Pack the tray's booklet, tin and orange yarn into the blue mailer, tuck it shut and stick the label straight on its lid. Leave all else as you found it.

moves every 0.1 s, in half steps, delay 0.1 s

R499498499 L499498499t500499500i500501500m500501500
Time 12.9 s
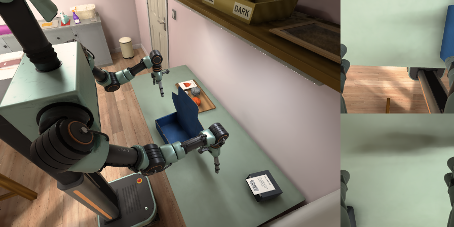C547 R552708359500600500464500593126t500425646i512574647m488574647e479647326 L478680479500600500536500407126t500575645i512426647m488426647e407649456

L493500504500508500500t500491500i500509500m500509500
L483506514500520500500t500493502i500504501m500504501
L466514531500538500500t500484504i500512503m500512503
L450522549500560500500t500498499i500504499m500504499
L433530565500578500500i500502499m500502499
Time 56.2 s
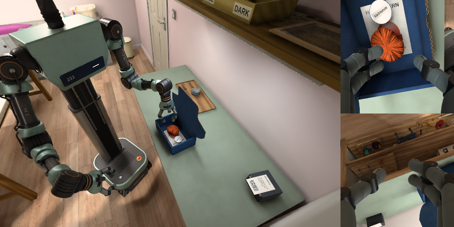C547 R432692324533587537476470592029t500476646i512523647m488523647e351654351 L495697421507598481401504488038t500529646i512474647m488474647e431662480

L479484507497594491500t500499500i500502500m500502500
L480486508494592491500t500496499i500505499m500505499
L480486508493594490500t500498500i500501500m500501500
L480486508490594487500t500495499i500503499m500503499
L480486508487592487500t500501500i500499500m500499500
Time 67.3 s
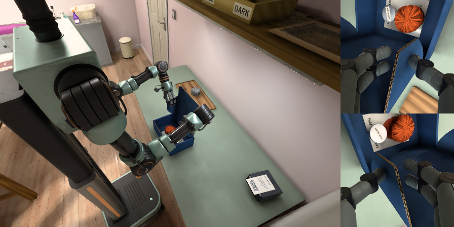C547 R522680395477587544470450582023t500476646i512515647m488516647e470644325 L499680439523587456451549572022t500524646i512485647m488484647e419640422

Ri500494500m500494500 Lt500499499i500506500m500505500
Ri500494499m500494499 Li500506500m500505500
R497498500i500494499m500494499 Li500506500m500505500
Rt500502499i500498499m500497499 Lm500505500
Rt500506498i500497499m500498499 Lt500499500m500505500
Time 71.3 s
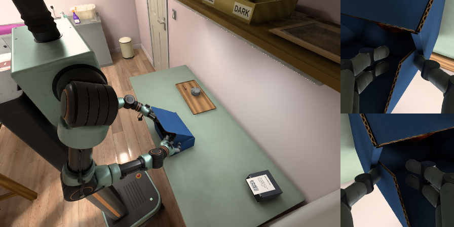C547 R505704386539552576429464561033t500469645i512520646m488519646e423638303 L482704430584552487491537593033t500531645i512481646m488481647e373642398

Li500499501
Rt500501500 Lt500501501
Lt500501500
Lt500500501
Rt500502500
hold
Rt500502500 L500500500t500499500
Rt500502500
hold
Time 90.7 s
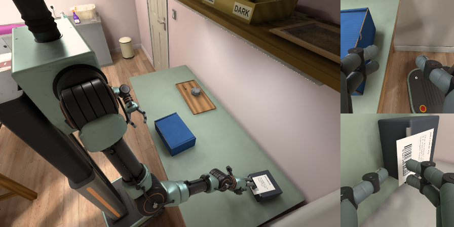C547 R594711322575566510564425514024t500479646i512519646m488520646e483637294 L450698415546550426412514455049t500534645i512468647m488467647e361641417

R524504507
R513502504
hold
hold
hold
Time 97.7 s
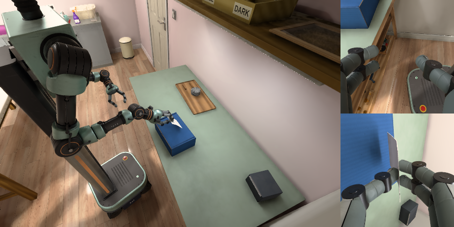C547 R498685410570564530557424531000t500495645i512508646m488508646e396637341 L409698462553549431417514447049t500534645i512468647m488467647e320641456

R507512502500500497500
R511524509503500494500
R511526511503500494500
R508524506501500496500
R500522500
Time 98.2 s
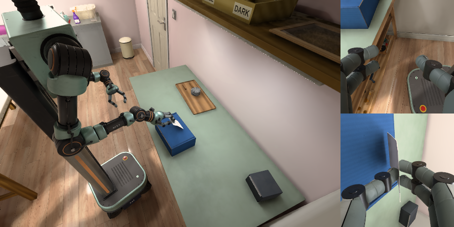C547 R500689411572562531554422530000t500495645i512508646m488508646e398638343 L409698462553549431417514447049t500534645i512468647m488467647e320641456

R492520494497500503500
R486520491496500507500
R485522493496500510500
R487524493494500511500
R489524494493500513500
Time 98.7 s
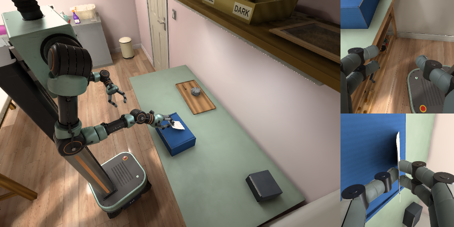C547 R498696410570565530557424532000t500495645i512508646m488508646e398638344 L409698462553549431417514447049t500534645i512468647m488467647e320641456

R492526494493500513500
R493526496493500515500
R497522497490500521500
R500518500487500524500
R501514501487500524500
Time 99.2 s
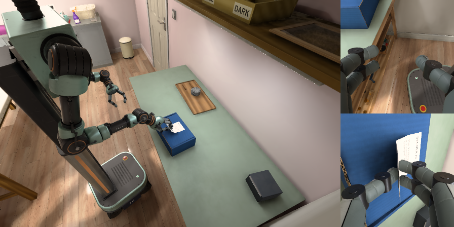C547 R496703409560576524567435537000t500495645i512508646m488508646e401640345 L409698462553549431417514447049t500534645i512468647m488467647e320641456

R501510501488500522500
R500504500
R499500499497500506500
Ri500493497m500492496
hold
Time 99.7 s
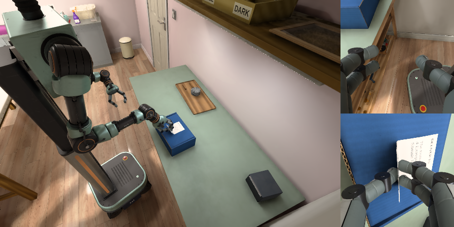C547 R496706409548586518576449541000t500495645i512508646m488508646e408642348 L409698462552549431417514447049t500534645i512468647m488467647e320641456

hold
Rt500503499i500495498m500495498
Rt500501500i500499500m500499500
Rt500499500i500501500m500501500
Rt500497500i500503500m500503500
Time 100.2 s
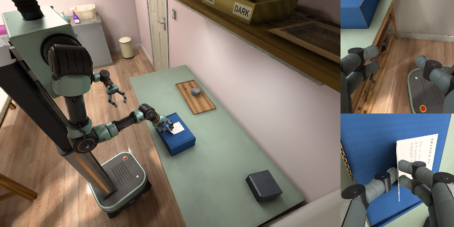C547 R496705409548586518576450542000t500494645i512509646m488508646e408642348 L409698462553549431417514447049t500534645i512468647m488467647e320641456

Rt500496500i500504500m500504500
Rt500492500i500506500m500506500
Rt500489500i500505500m500505500
Rt500489500
hold
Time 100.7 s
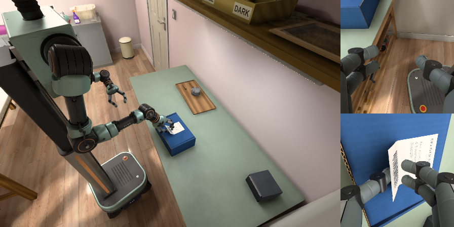C547 R496706409548586518576450542010t500486645i512514646m488514646e408642348 L409698462553549431417514447049t500534645i512468647m488467647e320641456

Rt500495500
R501500499499500504500t500496500i500501500m500502500
R504502501494500517500
R508502503490498530500i500502500
R510504504487498535500t500498501
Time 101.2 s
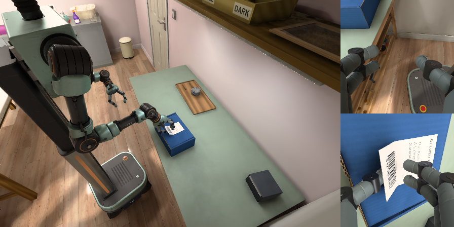C547 R496706409543589516578454542019t500480645i512516646m488516646e411643349 L409698462553549431417514447049t500534645i512468647m488467647e320641456

R513504504487500535500t500499500i500499500
R513504504487500535500t500505499i500495499m500496499
R513504504487500535500t500507498i500494498m500495498
R511504506487500535500t500510497i500493498m500493498
R510502504488498531500t500507498m500496499
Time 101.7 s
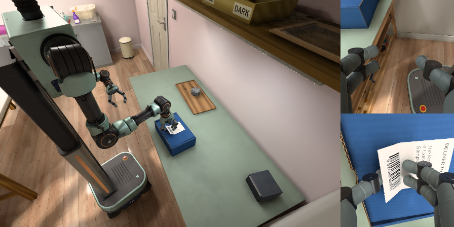C547 R498707410513599505587486547015t500481644i512514646m488514645e429645356 L409698462553549431417514447049t500534645i512468647m488467647e320641456

R504500501494498520500t500501500i500501500m500501500
R497502497497500508500t500494503i500508502m500508502
R493502496t500491503i500511502m500511502
R492500494t500490503i500512502m500510502
R492498494499500501500t500490501i500511501m500509501
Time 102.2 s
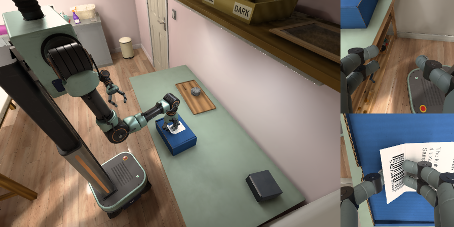C547 R499707410497600499588503547016t500482645i512515646m488516645e438645361 L409698462552549431417514447049t500534645i512468647m488467647e320641456

R492500494t500490501i500511501m500509501
R492500497499500504500t500492500i500511501m500509501
R493500496499500504500i500511501m500510501
R494500497497500506500t500499500i500510501m500508501
R494500497497500506500t500499500i500510501m500509501
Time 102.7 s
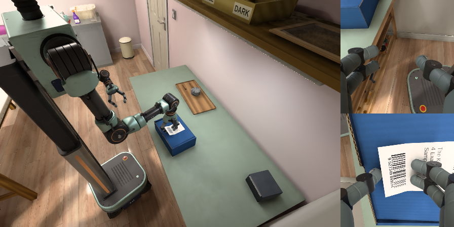C547 R497707409495600498588505547039t500470646i512527646m488526646e438645361 L409698462553549431417514447049t500534645i512468647m488467647e320641456

R496502499497500506500m500508501
R497498497t500494500i500512500m500512500
R503486500t500492500i500515500m500515500
R513478507503500497500i500514500m500514500
R528484515506500489500i500502500m500503500
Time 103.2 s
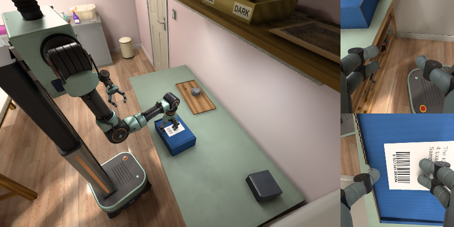C547 R496705408492600496588509547056t500466646i512540646m488538647e439644361 L409698462553549431417514447049t500534645i512468647m488467647e320641456

R537498518507500485500t500498500i500495500m500496500
R532508516509500486500i500492500m500493500
R524514513506500489500
R511516506
R501514501
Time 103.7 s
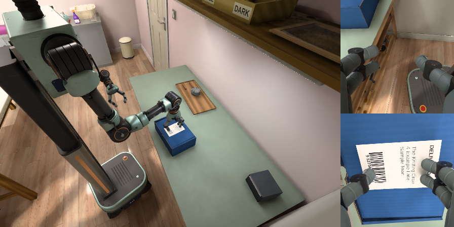C547 R504706413502600502588497547060t500462646i512539646m488539647e440644362 L409698462553549431417514447049t500534645i512468647m488467647e320641456

R497506500501500499500
hold
hold
R497488500
R497470497
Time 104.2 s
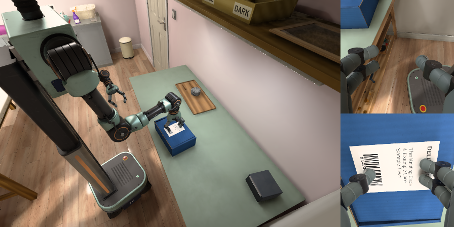C547 R505707413503600502588496547059t500462646i512537646m488538646e440644363 L409698462552549431417514447049t500534645i512468647m488467647e320641456

R494452491
R490442481
R479440462
R471442444
R468444433
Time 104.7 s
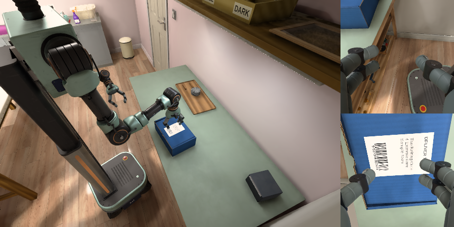C547 R502695409504600502588496547059t500461646i512537646m488537646e440644356 L409698462553549431417514447049t500534645i512468647m488467647e320641456

R468448433
R473458446
R479470462
R490486481
hold
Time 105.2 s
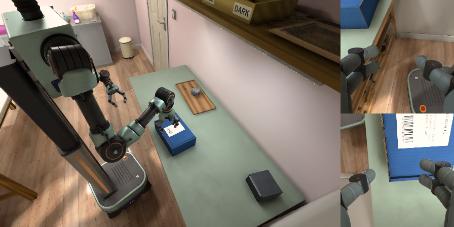C547 R495683394504600502588496547059t500461646i512537646m488537646e442637334 L409698462552549431417514447049t500534645i512468647m488467647e320641456

R499498501
hold
hold
hold
hold
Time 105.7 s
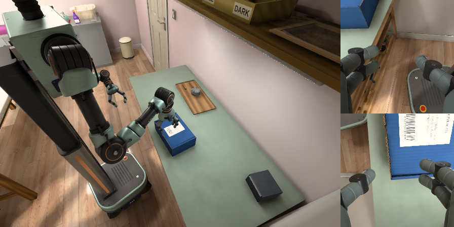C547 R495683394503600502588496547059t500461646i512537646m488537646e442637333 L409698462552549431417514447049t500534645i512468647m488467647e320641456

hold
hold
hold
hold
hold
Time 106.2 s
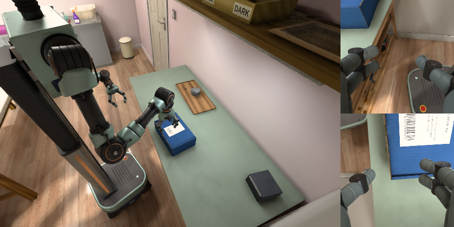C547 R495683394503600502588496547059t500461646i512537646m488537646e442637333 L409698462552549431417514447049t500534645i512468647m488467647e320641456

done
